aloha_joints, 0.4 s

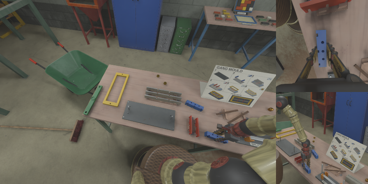R joints 43 10 36 111 0 23 52, 348 -295 31, 0 0 -100, 100 -8 0, 30. Torso joints 255. Base. Camera 41 208 873, 51 16 -85, 30 -95 0
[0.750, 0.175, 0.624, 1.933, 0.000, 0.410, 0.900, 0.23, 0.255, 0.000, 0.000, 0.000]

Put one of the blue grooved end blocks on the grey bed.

[0.748, 0.114, 0.588, 1.960, 0.002, 0.479, 0.900, 0.14, 0.255, 0.000, 0.000, 0.000]
